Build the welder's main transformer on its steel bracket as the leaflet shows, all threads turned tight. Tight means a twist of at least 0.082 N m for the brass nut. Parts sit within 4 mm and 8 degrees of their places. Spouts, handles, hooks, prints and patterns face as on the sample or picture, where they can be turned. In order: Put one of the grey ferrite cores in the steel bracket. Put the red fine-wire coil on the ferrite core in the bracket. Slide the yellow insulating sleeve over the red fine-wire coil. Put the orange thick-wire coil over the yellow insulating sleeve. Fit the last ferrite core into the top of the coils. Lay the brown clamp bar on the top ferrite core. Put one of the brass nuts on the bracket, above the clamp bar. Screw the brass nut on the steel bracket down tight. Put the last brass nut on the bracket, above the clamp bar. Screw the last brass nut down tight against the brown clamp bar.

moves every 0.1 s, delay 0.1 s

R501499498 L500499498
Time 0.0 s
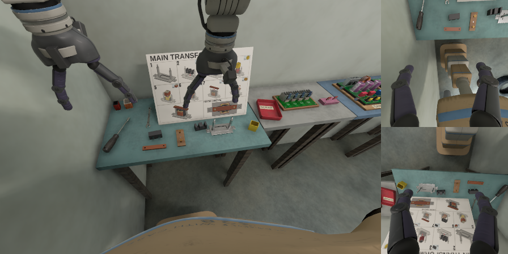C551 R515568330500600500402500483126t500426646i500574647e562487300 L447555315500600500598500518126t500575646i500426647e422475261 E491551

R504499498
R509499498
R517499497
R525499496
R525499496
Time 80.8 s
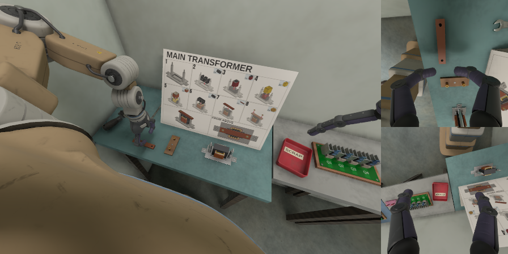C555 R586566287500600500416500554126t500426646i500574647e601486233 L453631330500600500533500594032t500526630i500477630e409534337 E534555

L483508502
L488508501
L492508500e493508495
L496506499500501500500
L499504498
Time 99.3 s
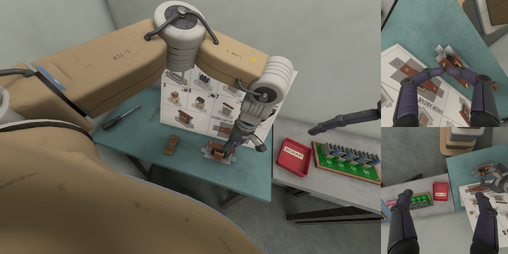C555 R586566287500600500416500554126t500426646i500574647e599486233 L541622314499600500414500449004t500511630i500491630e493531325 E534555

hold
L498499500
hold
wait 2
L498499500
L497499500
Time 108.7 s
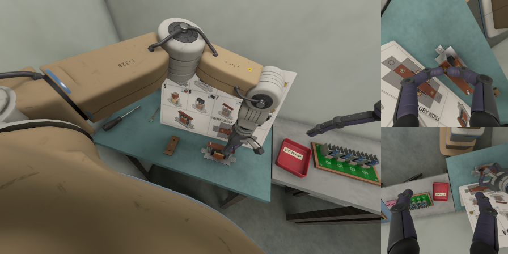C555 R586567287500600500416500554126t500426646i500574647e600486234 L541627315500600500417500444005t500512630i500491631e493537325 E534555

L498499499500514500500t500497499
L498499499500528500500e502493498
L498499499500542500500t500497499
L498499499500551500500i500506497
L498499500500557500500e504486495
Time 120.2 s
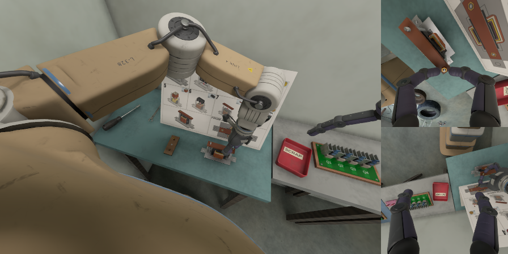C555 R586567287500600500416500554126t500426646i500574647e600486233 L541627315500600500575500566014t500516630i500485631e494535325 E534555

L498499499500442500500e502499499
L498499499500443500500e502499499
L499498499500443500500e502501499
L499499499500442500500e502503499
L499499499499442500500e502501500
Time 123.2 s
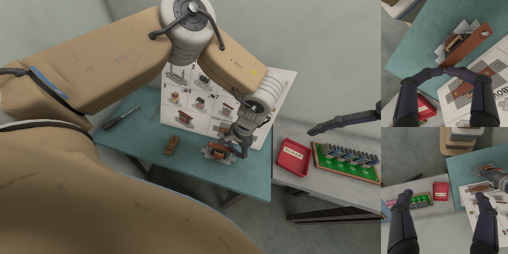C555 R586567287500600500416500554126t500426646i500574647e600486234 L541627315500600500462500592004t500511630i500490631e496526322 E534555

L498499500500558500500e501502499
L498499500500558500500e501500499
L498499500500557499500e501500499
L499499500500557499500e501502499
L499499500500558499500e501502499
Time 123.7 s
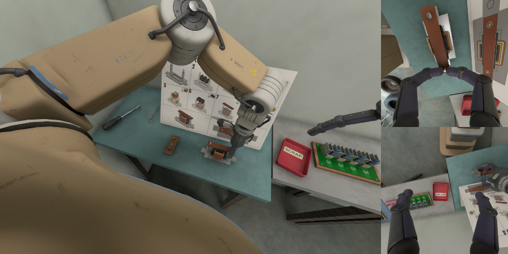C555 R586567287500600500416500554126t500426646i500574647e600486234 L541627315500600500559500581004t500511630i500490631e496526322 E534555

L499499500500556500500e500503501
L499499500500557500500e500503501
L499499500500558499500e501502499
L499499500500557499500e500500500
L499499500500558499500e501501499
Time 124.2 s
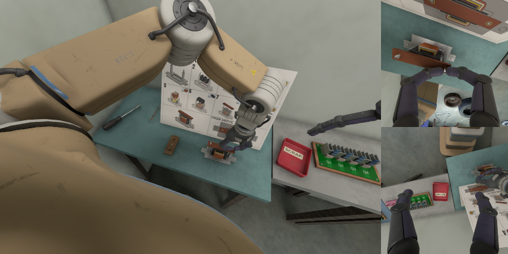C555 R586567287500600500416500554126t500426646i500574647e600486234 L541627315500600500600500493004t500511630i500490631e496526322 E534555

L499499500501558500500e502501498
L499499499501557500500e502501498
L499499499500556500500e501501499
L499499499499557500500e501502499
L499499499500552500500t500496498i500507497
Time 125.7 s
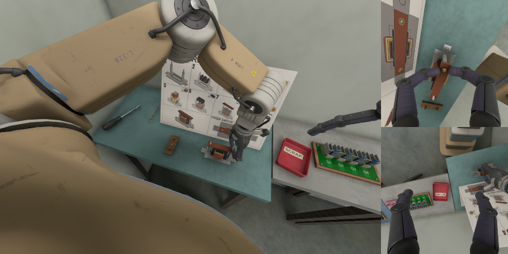C555 R586566287500600500416500554126t500426646i500574647e600486233 L541627315500600500511500401015t500516630i500484631e497524321 E534555

L499499500500445500500
L498498500500443500500
L498498498500443500500
L499499499500442500500
L499499500501442500500
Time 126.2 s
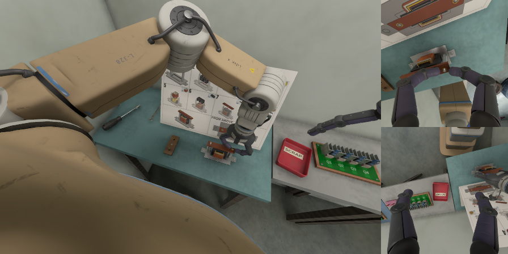C555 R586566287500600500416500554126t500426646i500574647e600486233 L541627315500600500588500453015t500516630i500484631e495530324 E534555

L498499499500444500500e499508502
L498499499500442500500
L499499499500443500500e502503500
L499499499500442500500e501499498
L498498499500443500500
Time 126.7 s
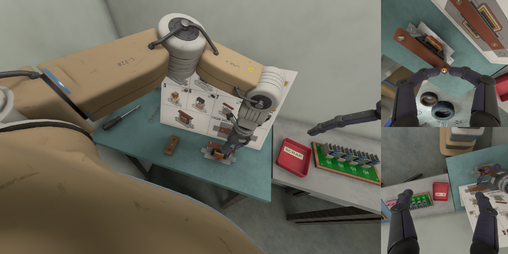C555 R586567287500600500416500554126t500426646i500574647e600486233 L541627315500600500586500550015t500516630i500484631e494535325 E534555

L498498499500443500500e501500500
L498499500500442500500e501498499
L499499500500443500500
L499499499500442500500e502501499
L498499499500443500500e501499499
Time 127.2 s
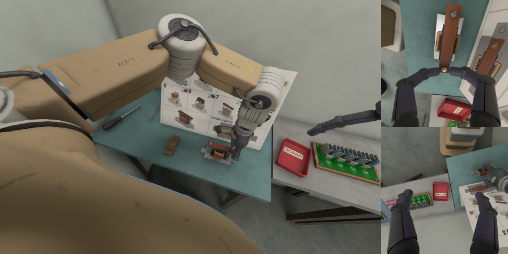C555 R586567287500600500416500554126t500426646i500574647e600486234 L541627315500600500503500600015t500516630i500484631e494535325 E534555

L498498499500442500500e501497499
L499498499500443500500e501500498
L499498499500443500500e502501499
L499499499500443500500e501502499
Re499500502 L498499500500442500500e500501500
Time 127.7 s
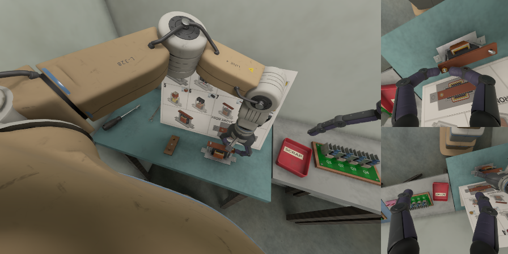C555 R586566287500600500416500554126t500426646i500574647e600486233 L541627315500600500417500555015t500516630i500484631e494534325 E534555

L498499499500442500500e501500499
L499497500500443499500e499499500
L498500499500448500500t500494500i500505500
L499498500500456500500
L498500499500470500500i500505500
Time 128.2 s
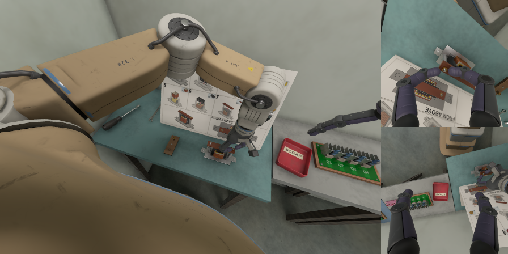C555 R586566287500600500416500554126t500426646i500574647e599486233 L541627315500600500408500461011t500514630i500486631e494535325 E534555

L498499499500486500500t500497500i500505500
Lt500502500i500505500
Lt500502500i500501499
Lt500498498i500505496
L498499499500510500500i500506496
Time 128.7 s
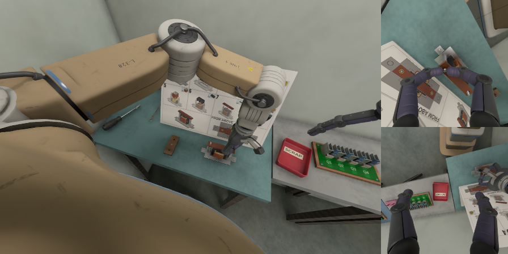C555 R586566287500600500416500554126t500426646i500574647e599486233 L541627315500600500417500444005t500512630i500490631e494537325 E534555

L498499499500526499500
L498499499500541499500t500497498i500506497e502488499
L498499499500551500500i500507497
L498499499500557500500t500496498i500508496
L498499500500559500500t500495498i500509496
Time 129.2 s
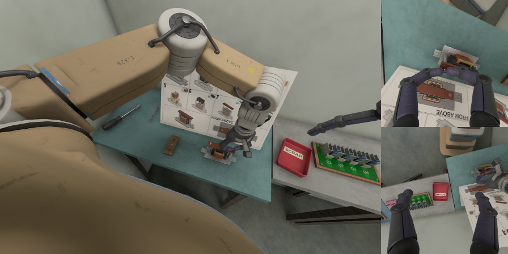C555 R586566287500600500416500554126t500426646i500574647e599486233 L541627315500600500400500504004t500511629i500490630e494533324 E534555

L498499500500558500500i500509495
L498499500501558500500t500494497i500510495e506486492
L498499500501559500500i500511494
L498499500500559500500t500493496i500512493e502493497
L498499500500558500500e500501500
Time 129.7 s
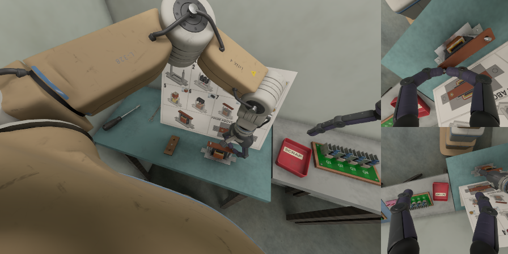C555 R586567287500600500416500554126t500426646i500574647e600486234 L541627315500600500452500588004t500511630i500490631e496527322 E534555

L498499500500558500500t500492495i500514492e501502499
L498499500500557500500e501500499
L499499500500559499500t500491495i500515491e501501499
L499499500500558499500t500491494i500516490e500502500
L499499500500557500500e501501499
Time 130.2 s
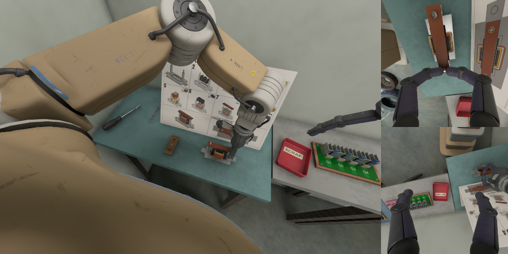C555 R586567287500600500416500554126t500426646i500574647e600486234 L541627315500600500551500586004t500511630i500490631e496526322 E534555

L499499499500557500500t500490493i500518488e502501498
L499499499500558500500e501500499
L499499499500550499500t500489492i500519487
L499499499500534499500e501501499
L499499499500522500500t500488492i500520486e500504501
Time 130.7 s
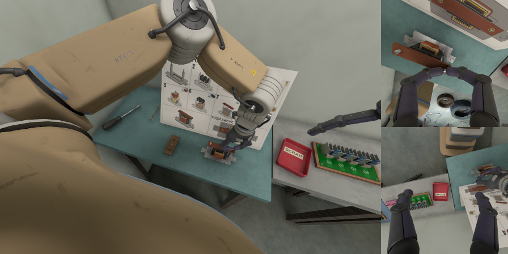C555 R586566287500600500416500554126t500426646i500574647e600486233 L541627315500600500600500509004t500511630i500490631e496525321 E534555

L499499499500517500500
L499499499500516500500t500487491i500521485
L499499499500516500500i500522484
L499499499500516500500e500503501
L499499499500516500500t500486490i500523483
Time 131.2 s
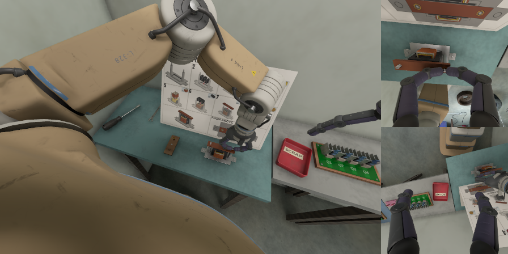C555 R586567287500600500416500554126t500426646i500574647e600486233 L541627315500600500598500478004t500511630i500490631e496525321 E534555

L499499499500516500500e499503502
L499499499500516500500t500485489i500525481
L499499499500516500500
L499499499500516500500t500484488i500526480
L498499499500516499500e499502501
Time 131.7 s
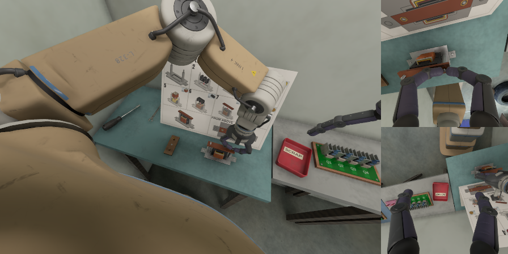C555 R586567287500600500416500554126t500426646i500574647e600486233 L541627315500600500587500451004t500511630i500490631e496526321 E534555

L498499499500516500500t500483488i500527479e499505502
L498499499500517500500
L499499499500517500500t500482487i500527478
L499499499500516500500e500503501
L498499499500516500500
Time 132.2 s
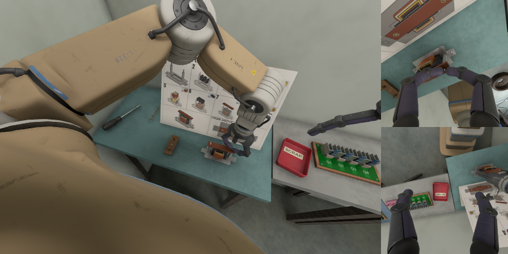C555 R586566287500600500416500554126t500426646i500574647e600486233 L541627315500600500569500428004t500510630i500490631e496525321 E534555

L498499499500516500500
L498499499500516500500
L498499499500516500500e501502499
L498499499500515500500
L498499499500516500500e500506501
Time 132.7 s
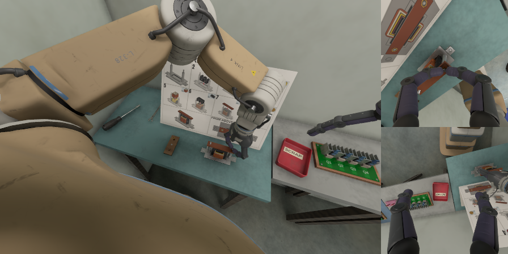C555 R586567287500600500416500554126t500426646i500574647e600486233 L541627315500600500546500411004t500510630i500490631e496525321 E534555

L498499499500516499500
L498499499500516499500
L498499499500516500500
L498499499500517500500
L498499499500517500500
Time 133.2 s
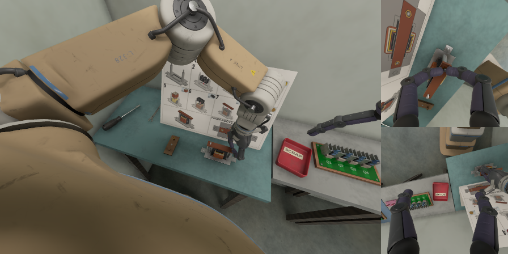C555 R586567287500600500416500554126t500426646i500574647e599486233 L541627315500600500519500402003t500510630i500490631e496526322 E534555

L498499499500516500500
L498499499500516500500
L498499499501512500500
L498499499501506500500
hold
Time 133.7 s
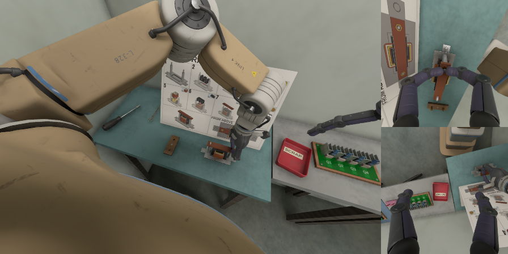C555 R586567287500600500416500554126t500426646i500574647e599486233 L541627315500600500493500400003t500510630i500490631e497524320 E534555

hold
Lt500487490i500522484
L498498499t500495497i500509495
Lt500501500i500499500
Lt500503500i500497500
Lt500506500i500494500
Lt500509500i500490500
Lt500506500i500493500
hold
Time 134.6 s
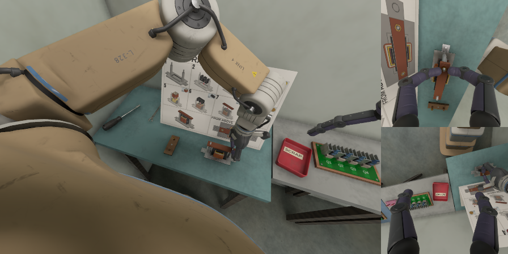C555 R586567287500600500416500554126t500426646i500574647e600486233 L541627315500600500492500400014t500516630i500485631e497523320 E534555

hold
hold
L498499499500487500500t500497499i500502499
L499499499500473500500t500495498i500506497
L499499500500459499500t500498500i500501499
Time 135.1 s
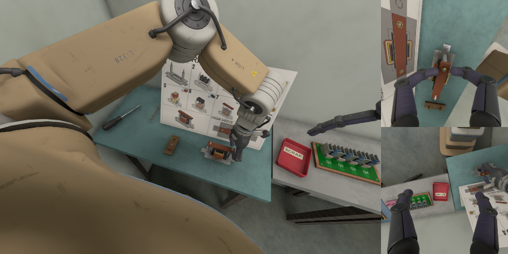C555 R586567287500600500416500554126t500426646i500574647e600486233 L541627315499600500504500400019t500518630i500482631e497524321 E534555

L499498500500450499500t500496498i500506497
L498499500500445500500t500493496i500511494
L498499499500446500500t500490495i500515492
L498499499500445500500t500503502i500497503
L499499499500444500500i500492505
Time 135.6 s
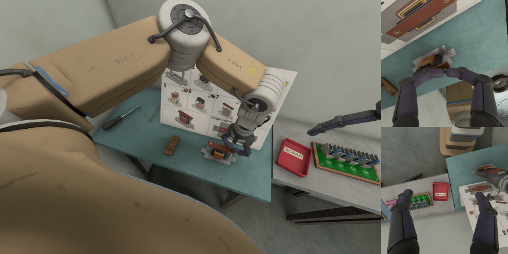C555 R586567287500600500416500554126t500426646i500574647e600486233 L541627315500600500580500440001t500510626i500492626e495530323 E534555

L499499499500444500500t500508505i500491506
L499499499500445500500t500503502i500495502e500506500
L498499500500446500500i500499500
L499498499500445500500e501501499
L499499499500446500500e502501499
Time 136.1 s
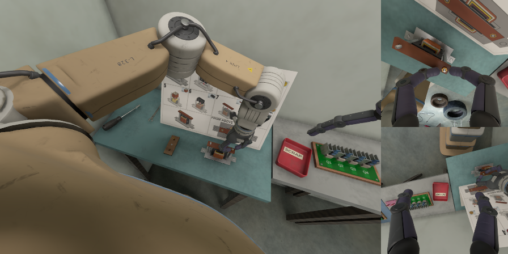C555 R586567287500600500416500554126t500426646i500574647e600486233 L541627315500600500594500534016t500517631i500484631e494535325 E534555

L499499499500444500500e502500499
L498499499500444500500e501501500
L498499500500446500500t500494499i500505500e501501500
L498499500500454500500e502500500
L499498499500463500500t500495500i500505500
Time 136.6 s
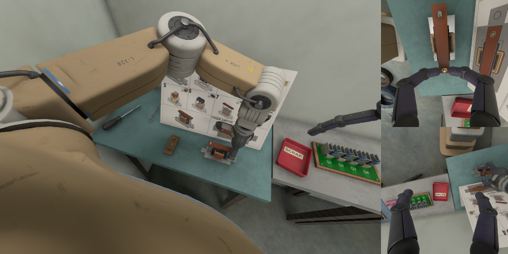C555 R586566287500600500416500554126t500426646i500574647e599486233 L541627315500600500526500596011t500514630i500486631e494534325 E534555

L499499499500479500500t500497500i500505500
Lt500497500i500505500e502499499
L498499499500499500500t500502500i500502500
Lt500495496i500510494
Lt500488491i500520486
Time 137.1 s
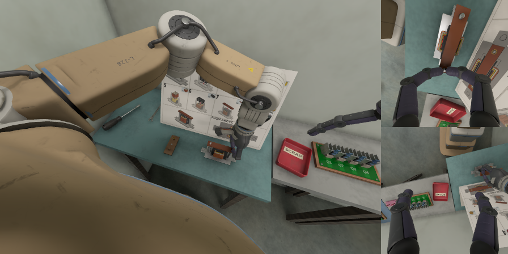C555 R586566287500600500416500554126t500426646i500574647e600486233 L541627315500600500500500600004t500511630i500490631e494534325 E534555

L498499500500503500500t500482487i500526479
L498498500500514500500t500483487
L498498500500528500500t500482487i500527478
L498499500500539500500
L498499500500545499500
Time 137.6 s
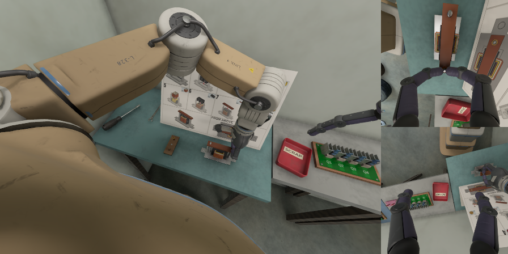C555 R586567287500600500416500554126t500426646i500574647e599486233 L541627315500600500526500597004t500510630i500490631e494533324 E534555

L498499500500548499500
L498499500500547500500
L499499500501536500500
L499499499500524500500
L499499499500518500500
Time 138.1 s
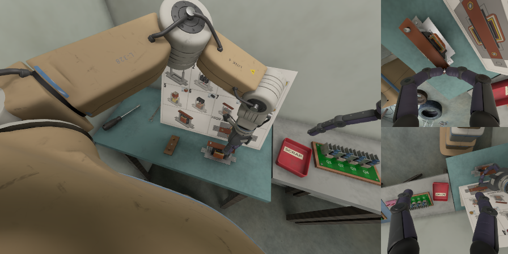C555 R586566287500600500416500554126t500426646i500574647e599486234 L541627315500600500584500555004t500510630i500490631e495528323 E534555

L499499499500517500500
L498499499500517500500
L498499499500517500500
L498499500500516500500
L499499499500517499500
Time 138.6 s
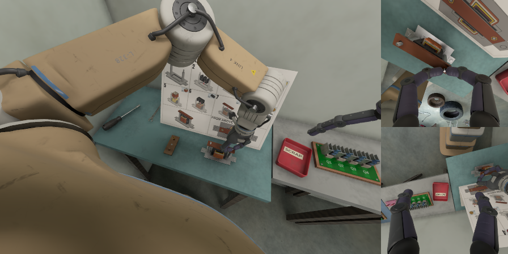C555 R586567287500600500416500554126t500426646i500574647e599486233 L541627315500600500596500528004t500511630i500490631e496527322 E534555

L499499499500517499500
L499499499500517500500e502502498
L499499500500516500500
L499499499500517500500
L499499500500517500500
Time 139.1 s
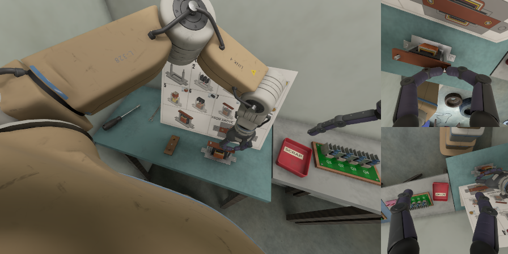C555 R586566287500600500416500554126t500426646i500574647e600486233 L541627315500600500600500499005t500511631i500489631e496526322 E534555

L499499499500516500500e500504501
L499499499500516500500
L499499499500517500500
L499499500500517500500e501501499
L499499499500516500500e500505501
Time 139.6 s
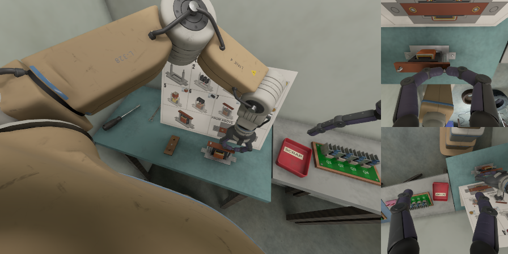C555 R586567287500600500416500554126t500426646i500574647e600486233 L541627315500600500595500469004t500511631i500490631e496526321 E534555

L499499499500516500500
L499499499500516500500
L499499499500516499500
L499499499500516499500e501502499
L499499499500516500500e500505501
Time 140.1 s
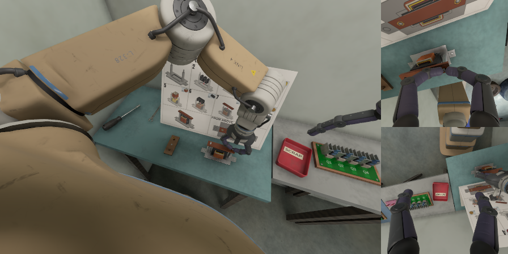C555 R586567287500600500416500554126t500426646i500574647e600486233 L541627315500600500583500444003t500510631i500490631e496525322 E534555

L499499499500517500500
L499499499500517500500
L499499499500516500500
L498500499500517500500e502502498
L498500499500517500500e500505501
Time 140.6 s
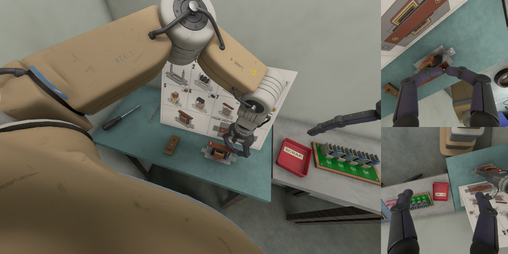C555 R586567287500600500416500554126t500426646i500574647e600486233 L541627315500600500563500423004t500510631i500489632e496525322 E534555

L498500499500517500500
L498500499500515500500
L498500499500510500500
hold
hold
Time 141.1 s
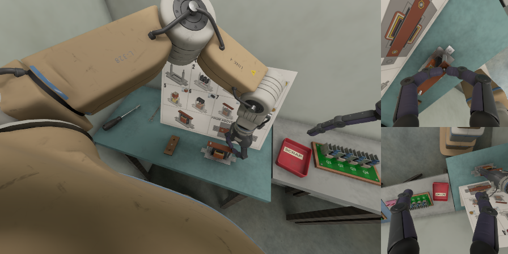C555 R586567287500600500416500554126t500426646i500574647e600486233 L541627315500600500544500410005t500511631i500489632e496526322 E534555

L498499499t500485489i500523484
Lt500495497i500509496
Lt500501500i500499500
Lt500503500i500497500
L499499499t500506500i500494500
Lt500509499i500491499
Lt500506499i500493499
Li500496499
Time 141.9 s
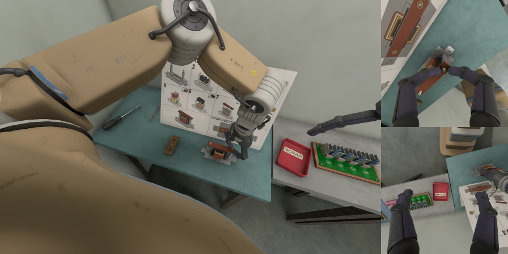C555 R586567287500600500416500554126t500426646i500574647e600486233 L541627315500600500543500410015t500516631i500485632e496526322 E534555

hold
hold
L498493500
L497487500
L492482502501495500500
L485480504501489500500
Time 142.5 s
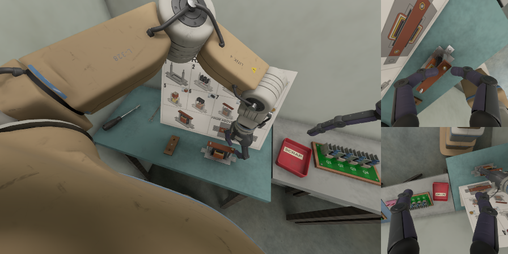C555 R586567287500600500416500554126t500426646i500574647e600486233 L541625315500600500544500410022t500520630i500481631e495524322 E534555

L473485508500481500500
L464494512499475500500
L458499515499470500500
L458501514500468500500
L458503514500468500500
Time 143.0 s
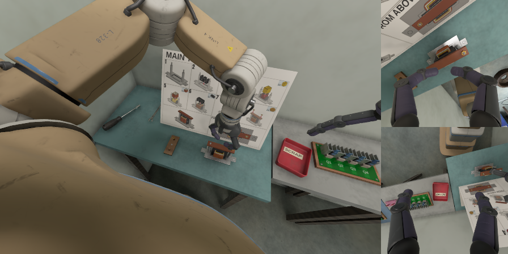C555 R586567287500600500416500554126t500426646i500574647e600486233 L528620320500600500572500431022t500520630i500481631e483520332 E534555

L458505514500468501500
L458506514500468501500
L458506514500468501500
L458506514500468500500
L458506514500468500500
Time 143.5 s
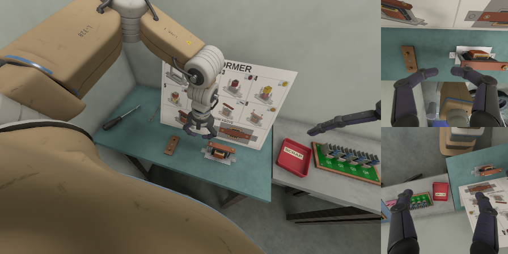C555 R586567287500600500416500554126t500426646i500574647e600486233 L506623327500600500598500482022t500520630i500481631e463524342 E534555

L458506514500468500500
L459507513500468501500e461505505
L464510512500468501500e468508502
L469514510500469500500e471510501
L480519506500473500500e482514501
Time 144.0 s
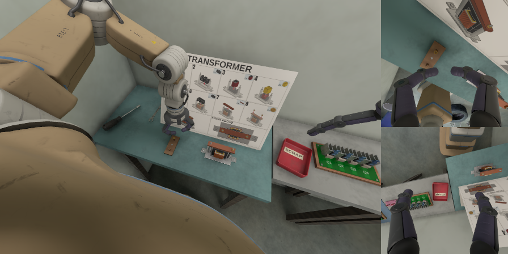C555 R586567287500600500416500554126t500426646i500574647e600486233 L486627334500600500592500538022t500520630i500481631e443527345 E534555

L490520503500477500500
L496518500500483501500
L500511499501490500500
L500505498501496500500
hold
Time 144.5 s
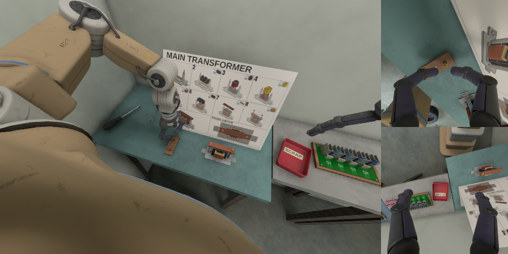C555 R586567287500600500416500554126t500426646i500574647e600486233 L480637336500600500573500569022t500520630i500481631e438534345 E534555

hold
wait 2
L501498499
L502498498
L502498498
L501498498
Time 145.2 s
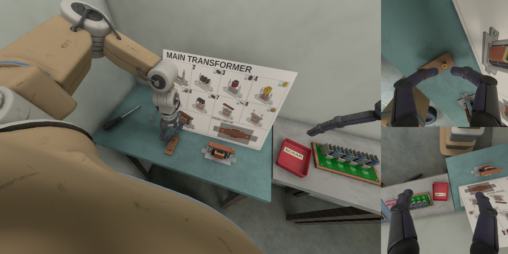C555 R586567287500600500416500554126t500426646i500574647e600486233 L480637336500600500572500569022t500520630i500481631e438535345 E534555

hold
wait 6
L500503498500502500500
L500508497500504500500
L500511497500504500500
L500510498500503500500
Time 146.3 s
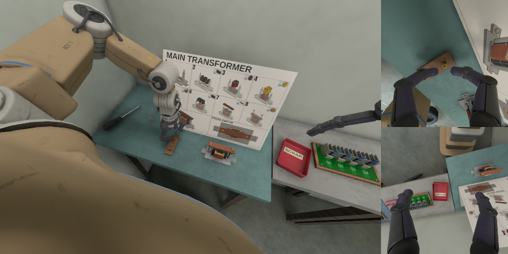C555 R586567287500600500416500554126t500426646i500574647e600486233 L480639336500600500574500567022t500520630i500481631e439536345 E534555

L500508498
L500506499
L500503499
hold
hold
